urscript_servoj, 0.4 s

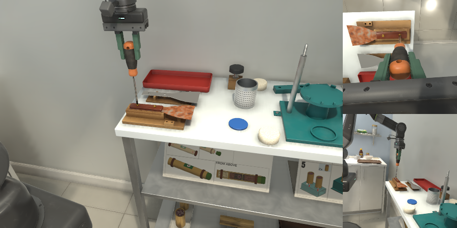R joints -1 26 85 0 69 168, 524 -58 216, 0 0 -100, -22 97 0, 31. Torso joints 489. Base. Camera -61 -446 492, 74 34 -58, 39 -92 -5
servoj([-0.0132, 0.4561, 1.4838, 0.0038, 1.2014, 2.9285])
rq_move(183)
set_torso([0.489])
set_base([0.000, 0.000, 0.0000])

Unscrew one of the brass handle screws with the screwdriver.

servoj([-0.0168, 0.4575, 1.4930, 0.0029, 1.1918, 2.3194])
rq_move(255)
set_base([0.000, 0.000, -0.0001])
